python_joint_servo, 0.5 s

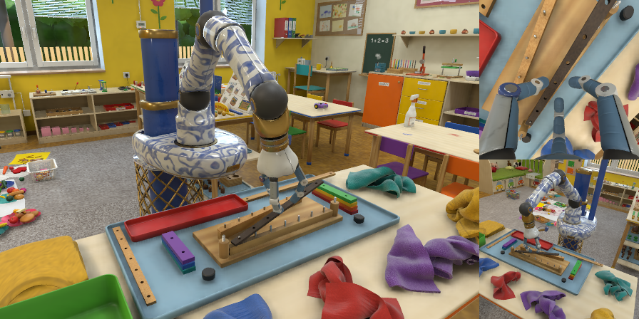R joints 23 46 6 76 11 64 -20, 587 -120 109, -1 25 -97, 100 -5 -3, 38, tips 0 -27 146, 23 13 146, -24 13 146. Torso joints 464. Base. Camera 1041 -669 466, -70 63 -34, 67 74 1
arm.servo_j([0.393, 0.794, 0.097, 1.325, 0.189, 1.126, -0.354])
arm.gripper.move(0.038)
arm.move_thumb(0.000, -0.027, 0.146)
arm.move_index(0.023, 0.013, 0.146)
arm.move_middle(-0.024, 0.013, 0.146)
torso.move(0.464)
base.move(0.000, 0.000, 0.000)

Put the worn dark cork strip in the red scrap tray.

arm.servo_j([0.388, 0.801, 0.095, 1.348, 0.186, 1.086, -0.355])
